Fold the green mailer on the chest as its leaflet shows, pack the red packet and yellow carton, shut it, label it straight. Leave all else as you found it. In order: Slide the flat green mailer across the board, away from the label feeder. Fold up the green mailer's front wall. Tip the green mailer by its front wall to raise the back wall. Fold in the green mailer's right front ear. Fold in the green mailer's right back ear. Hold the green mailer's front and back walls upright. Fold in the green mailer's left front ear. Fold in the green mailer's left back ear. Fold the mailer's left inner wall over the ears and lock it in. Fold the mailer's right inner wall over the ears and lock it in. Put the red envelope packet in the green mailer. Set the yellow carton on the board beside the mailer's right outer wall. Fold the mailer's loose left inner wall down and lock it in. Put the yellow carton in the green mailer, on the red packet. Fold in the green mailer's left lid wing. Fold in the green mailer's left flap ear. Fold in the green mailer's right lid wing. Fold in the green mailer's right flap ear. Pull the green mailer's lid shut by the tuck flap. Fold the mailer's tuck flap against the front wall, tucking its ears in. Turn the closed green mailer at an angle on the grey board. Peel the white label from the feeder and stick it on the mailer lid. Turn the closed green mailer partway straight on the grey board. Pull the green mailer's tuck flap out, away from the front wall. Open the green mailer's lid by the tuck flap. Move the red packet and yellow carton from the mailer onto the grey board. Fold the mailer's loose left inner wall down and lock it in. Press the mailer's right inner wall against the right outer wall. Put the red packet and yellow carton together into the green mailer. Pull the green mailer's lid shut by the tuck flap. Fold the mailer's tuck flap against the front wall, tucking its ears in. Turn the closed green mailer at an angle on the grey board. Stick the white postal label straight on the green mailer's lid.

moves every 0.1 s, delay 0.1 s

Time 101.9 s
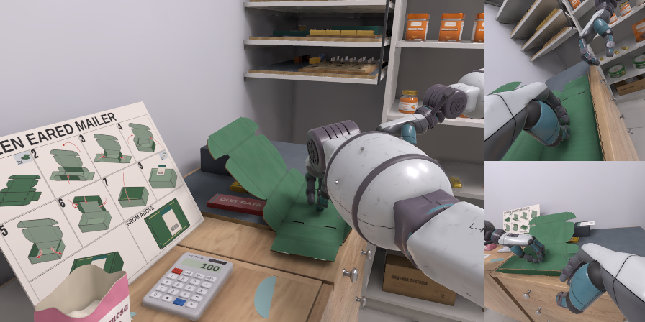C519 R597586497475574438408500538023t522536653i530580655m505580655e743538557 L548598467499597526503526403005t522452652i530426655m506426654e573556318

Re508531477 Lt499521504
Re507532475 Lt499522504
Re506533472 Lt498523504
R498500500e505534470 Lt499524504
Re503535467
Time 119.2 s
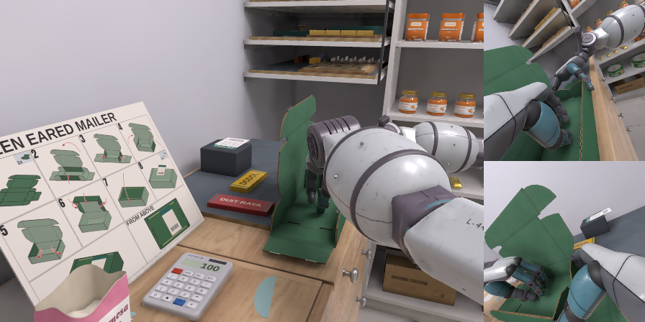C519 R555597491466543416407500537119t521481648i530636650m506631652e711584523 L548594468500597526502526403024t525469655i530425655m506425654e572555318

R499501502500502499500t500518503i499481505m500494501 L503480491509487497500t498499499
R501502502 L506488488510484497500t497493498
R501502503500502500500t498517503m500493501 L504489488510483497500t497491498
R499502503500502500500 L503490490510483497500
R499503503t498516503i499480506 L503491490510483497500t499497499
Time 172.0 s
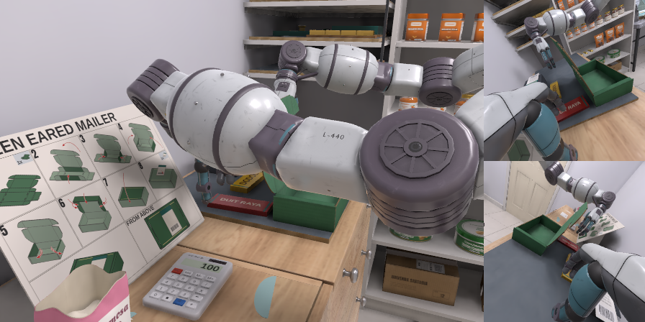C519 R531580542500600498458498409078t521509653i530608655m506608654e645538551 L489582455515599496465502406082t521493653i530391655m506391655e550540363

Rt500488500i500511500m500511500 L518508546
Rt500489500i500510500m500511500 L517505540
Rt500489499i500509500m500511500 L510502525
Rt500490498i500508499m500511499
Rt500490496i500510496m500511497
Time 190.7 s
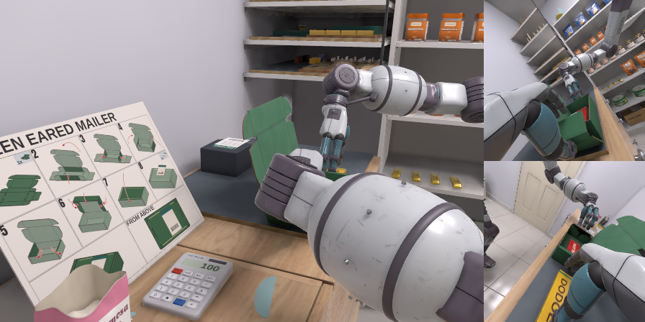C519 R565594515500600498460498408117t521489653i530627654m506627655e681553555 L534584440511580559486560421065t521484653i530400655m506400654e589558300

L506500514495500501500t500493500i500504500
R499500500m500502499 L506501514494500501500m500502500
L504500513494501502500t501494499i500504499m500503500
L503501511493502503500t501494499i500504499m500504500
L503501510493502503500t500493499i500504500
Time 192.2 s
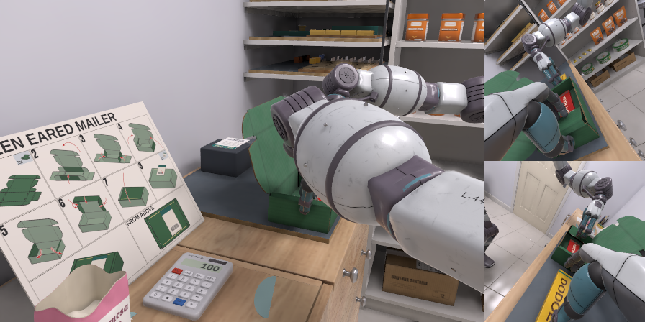C519 R565594515500600498459498409117t521489653i530627654m506626654e681553555 L538589451494599514468512406043t522474653i530411654m506409654e568547314

Lt500489498i500504499
Lt501488498i500505499m500504500
Rm500506499 Lt501487498i500505499
Lt501491499i500502500
Lt500494499i500498500m500499500
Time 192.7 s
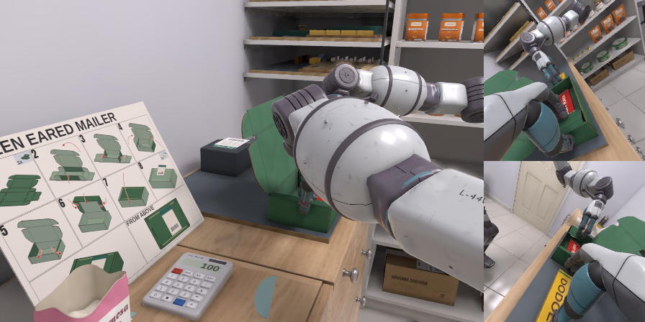C519 R565594515500600498459498409117t521489653i530627654m506626655e681553555 L538589450494599513468511406034t522470653i530417653m506414654e568547314

Lt500496499i500497501
Rm501507499 Lt500497500
Lt500498500i500498501m500499501
Lt500498500i500498500m500499500
Lt500498500m500499500
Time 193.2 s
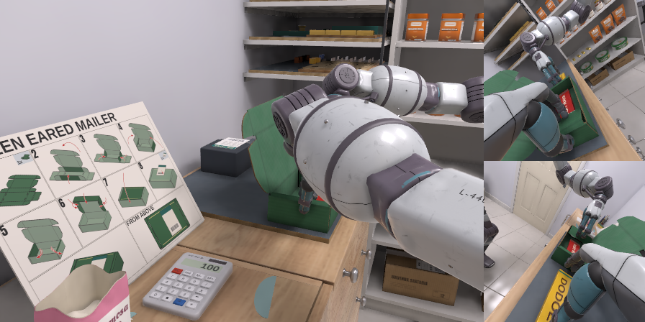C519 R565594515500600498459498409118t521489653i530627654m506627655e681553555 L538589451494599513468511406039t521473653i530414654m506412654e567547314

Li500498500m500499500
Rm500506499
L500502501500501501500t501496499i500501500
L498504501496504503500t501491498i500504499m500502499
L497507501492506505500t501485497i500507499m500504499
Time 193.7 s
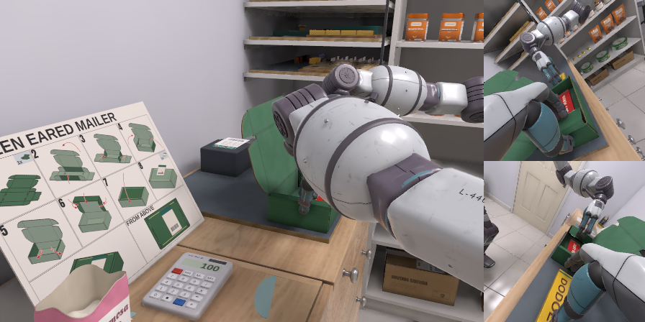C519 R565594515500600498459498409118t521489653i530627654m506628655e681553555 L538589451493599513467510406041t521473653i530412654m506411654e567547315

Rm500505499 L495508501490507506500t501481496i500510498m500505499
L496509501491506506500t501477495i499511498m500505499
L497508500494504504500t501477494i499511497m500505499
L499508500496501502500t501477494i500511497m500507499
L499509499t501478493i500510497
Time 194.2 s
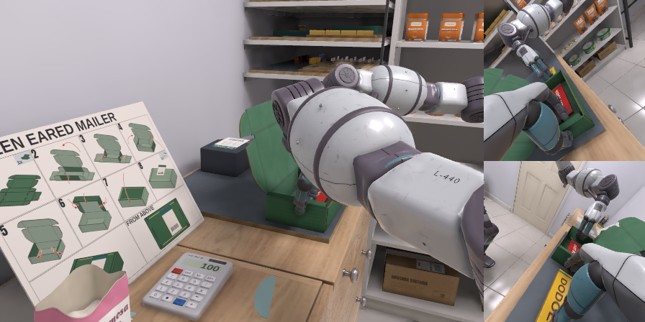C519 R565594515500600498459498409118t521489653i530627654m506627655e681553555 L535592449484599500459493409020t522461651i529423652m506419653e563545321

Rm500506498 L500509500498500500500t501479494i500510497m500505499
L500508501t502479493i500510497m500504499
L501506502t503480494i500509498m500504499
L501507501500500500500t502480494
Rm500508498 L501507501499500500500t502482495
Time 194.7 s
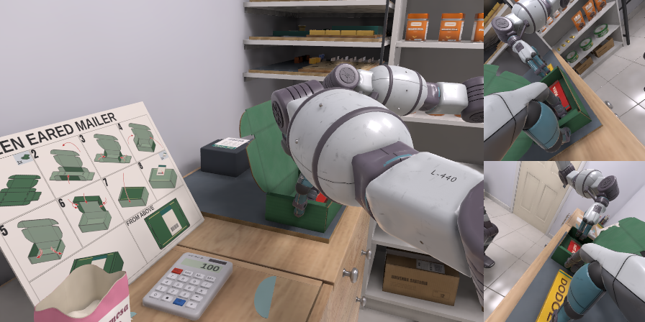C519 R565594515500600498459498409117t521489653i530627654m505626655e681553555 L534593448483599497460491409008t521456650i530429652m506426651e563545321

L501508501t502484495i500506498m500501500
Rm501508498 L500509500t502486495i500505498
L500509500499501500500
L500509500
L500509500i499507498
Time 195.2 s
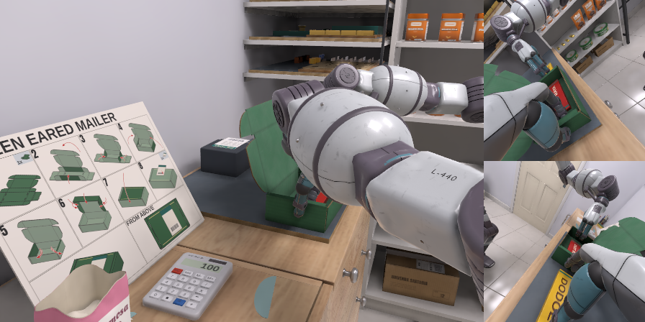C519 R565594515500600498459498409117t521489653i530627654m505627654e681553555 L534593448482598496460489409008t521455650i530428652m506425652e562545321

Lt503481493i499509497m500502499
Rm501508498 L500510499499500500500t503480493i500510497m500503499
Lt503478493i500512497m501505499
L500511500i500512496
L500511500499500500500
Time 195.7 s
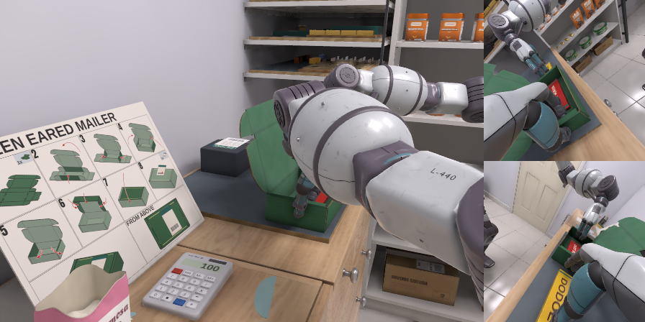C519 R565594515500600498459498409118t521489653i530627654m506627654e681553555 L534594448482598495460488409008t521455651i530428652m506426652e562545321

Lt504478492
Rm501508499 L501511500498500499500
hold
L501511500497500500500
L502511501494500502500
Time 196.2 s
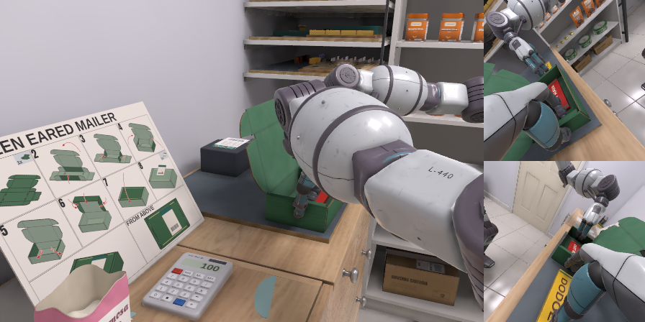C519 R565594515500600498459498409118t521489653i530627654m506628655e681553555 L534594448482598494460487409007t521456651i530429652m507427652e562544322

L502512502491499504500
Rm501507498 L502512502489498504500
L502512502488498504500
L501512502488499504500
L501512502489499504500
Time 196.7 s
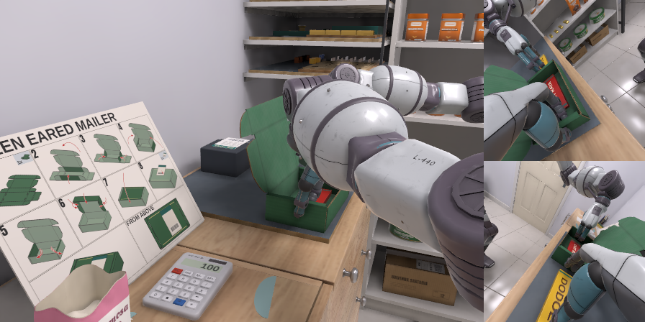C519 R565594515500600498459498409118t521489653i530627654m506627655e681553555 L535594449475594478465470412008t521457652i530430651m507428651e558543331

L501512501489499504500
L501512501490499504500
Rm501507499
hold
hold
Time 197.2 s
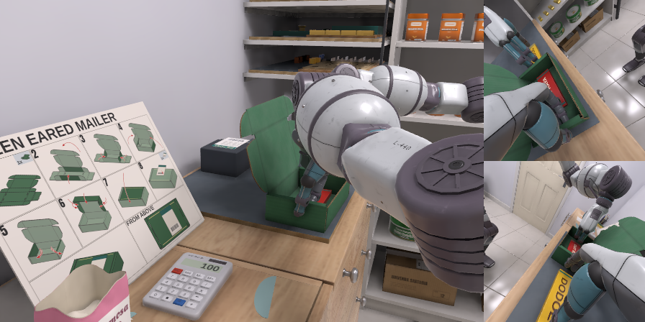C519 R565594515500600498459498409118t521489653i530627654m506627655e681553555 L535595449469588465468456416009t521460652i530432650m507429651e555543337

L498508497503501497500t502481494i500504499m500501500
L497507497507502496500t500496499i500501500
L496505496509503495500t500501500i500499500m500499500
L495503496510504495500
L496500498510504494500t500500499i500499500m500498500
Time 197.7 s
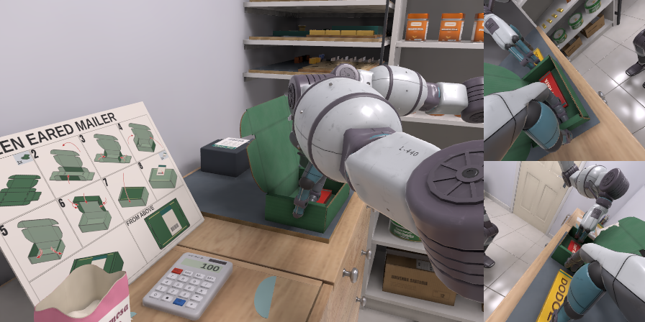C519 R565594515500600498459498409119t521489653i530627654m507630654e681553555 L534595449473593475464466413012t521463653i530432650m507429651e558544331

Rm500503499 L497497498511503494500t500498500m500499500
Rm499501499 L498492498512503494500t500499499i500499500m500499500
Rm499500499 L498486497513502494500t500498500i500501500m500499500
L498483497513502493500t500498499
Rm500499500 L499484497513502493500i500502500
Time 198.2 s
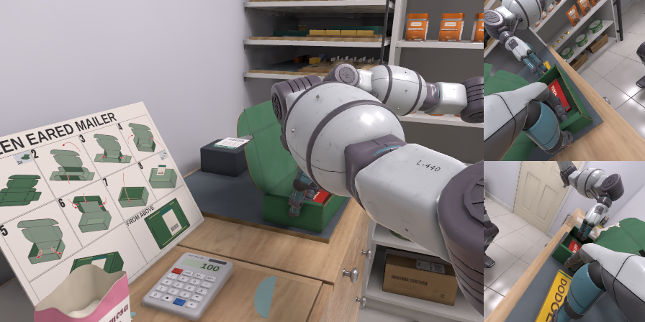C519 R565593515500600498460498408119t521489653i530627654m506630654e681553555 L533591449482598496457488410015t521464653i530431650m507427651e561544322

L498484497514502493500t500497499
Rm500499500 L498485497513502493500t501500500i500490504m499496503e507499484
L498489498507501496500t501501501i500493504m499499503
Rm500499501 L498495499501500499500
Rm500499501 L500498501497500501500i500502501m500504501
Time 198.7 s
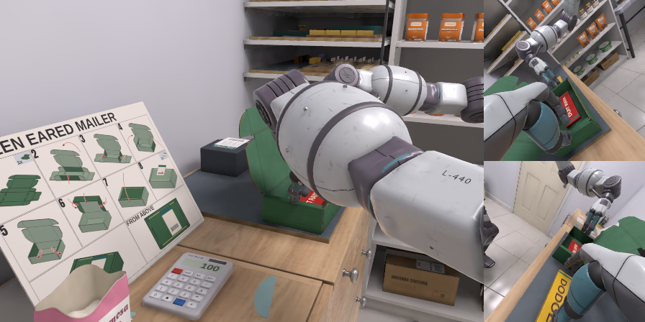C519 R565593514500600498460498408118t521489653i530627654m506629654e681553555 L532583448491599514454509411019t521464653i530425654m506424654e564543316

Rm500499501 L500498501496500502500i500504500m500505500
Rm500499500 L499497501497500502500i500504500m500505500
L499497501497499501500i500505500m500505500
L499498500497499501500i500504500m500505500
L500499501497499501500i500505500m500505500
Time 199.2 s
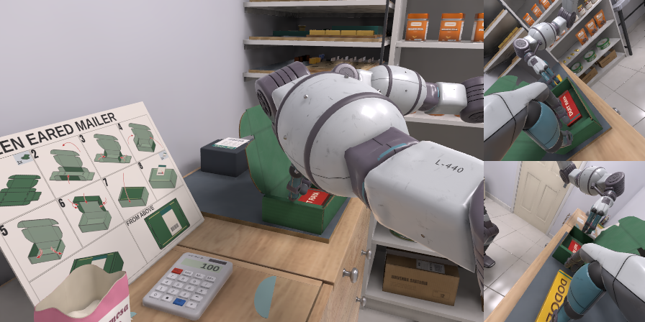C519 R565593514500600498460498408118t521489653i530627654m506627654e681553555 L532582448489599508455503411013t521464653i530430655m506431655e562542318

L500506500498500501500t500498500m500501500
L500512501t501487497i500506497m500503498
L500514500t500497500i500501500m500501500
L500512500t500497500i500501500
L500511500t499499502i500499502
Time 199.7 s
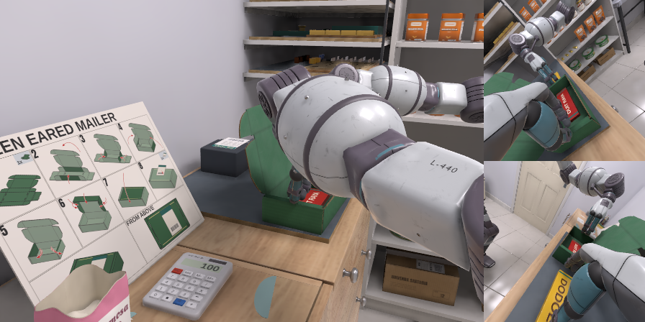C519 R565594514500600498460498408118t521489653i530627654m506627654e681553555 L532585449488599506455500411001t522457652i530436654m506435654e562543319

L500513500t500497500i500501499m500501499
L500513500
Lt501500499
L499512500i500502499
Lt502498500i500503499m500501500
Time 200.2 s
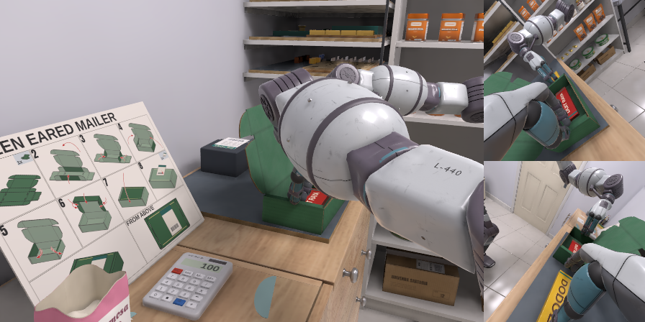C519 R565594514500600498460498408118t521489653i530627654m506627654e681553555 L532586448487599506455500411000t520453651i530435654m506436653e562543319

R499498501500501500500t500503501i500498500m500498500
R499491502500507500500t500507501i500494500m500495500 L499512500t502496500i500504499
R500483504500513500500t500510500i500491500m500491500 L499513500t502496499i500505498m500502499
R501478505500516501500t500511500i500490500m500490500 L499514500t502495499
R501479506500517501500t500509499i500490500m500489500 L499513500t502494499i500506498
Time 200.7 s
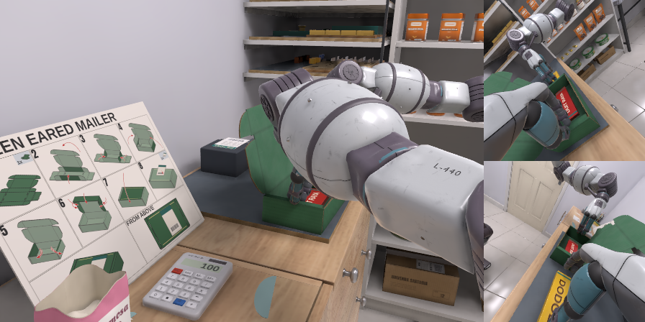C519 R566589515500600498449498414101t521498654i530619655m506620654e685551557 L532586448487599506455500411000t520453651i530436654m506436654e562543319

R500486504500518500500t500509500i500490500m500489500 L499507500t502493498
R498492502500518500500t500505500i500495500m500495500 L499500500t502492497i499506497m501503498
R498496501500518500500t500505500i500495500m500495500 L499493500
R499494500500519501500i500498500m500499500 L499485500t502490497i499507497
R501495500500519501500t500512500i500492500m500496500 L500481500t502494499i500504499m500501500
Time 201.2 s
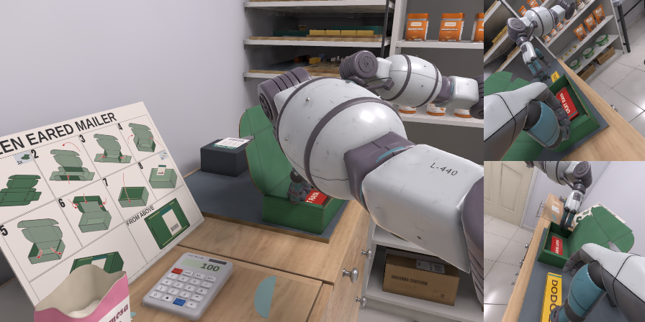C519 R565583517499600499425499434079t521508653i530607655m506609654e692551559 L532584448488599506455500411000t521451650i529437652m506438652e561542319

R501496500500518501500t500501500i500499500m500498500 L501481499500499500500t502495499
R500497500500517500500t500507500i500495500m500496500 L499485493502494497500t501500500i500499500m500496501
R500497500500516500500t500496500i500503500m500499500 L497489486503488494500t501508502i500490501m499487502
R500497500500515501500 L496491480504484492500t500513502i500489500m500486501
R500497499500515501500t500495500m500501500 L496490480504483493500t500513502i501485501m500485501
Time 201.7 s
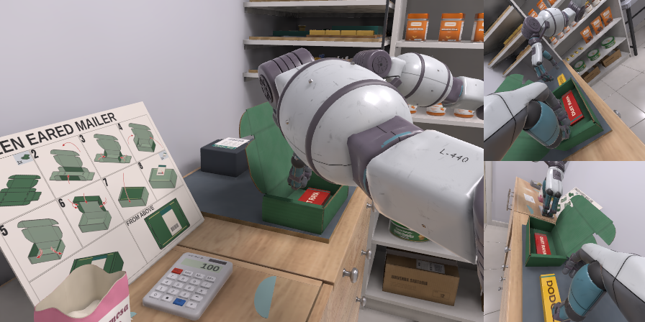C519 R566581517499600499408499461070t521514653i530604655m506605654e696552558 L531576445492599508465504406003t522455652i529432654m506430654e563539313

R500497499500515500500 L497490481504483493500
R500497500501515500500t500499500 L497491481504483493500
R500497501501514500500 L496491481504483493500
R500498500500514500500 L496491481504483493500e513488472
R500497500500515500500 L496491481504484493500
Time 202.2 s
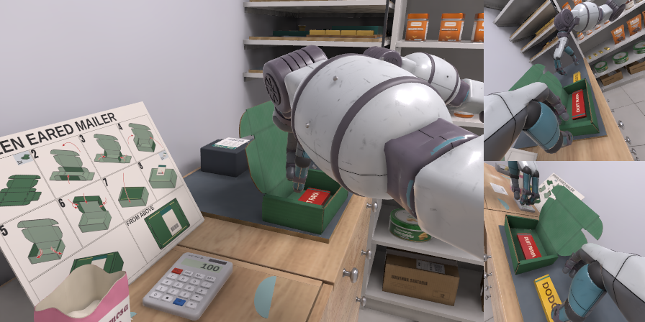C519 R565579517498600499401498486075t521510653i530606655m506606654e696555555 L530571436501599514496514401026t521465653i530419654m506419654e570535299

R500497499501515500500 L496491480504484493500
R500497500501515500500 L497491481505484493500
R500497499500515500500 L497491481505483493500
R500497500500515500500 L497491481504483493500
R500497500501514500500 L497490481504484493500
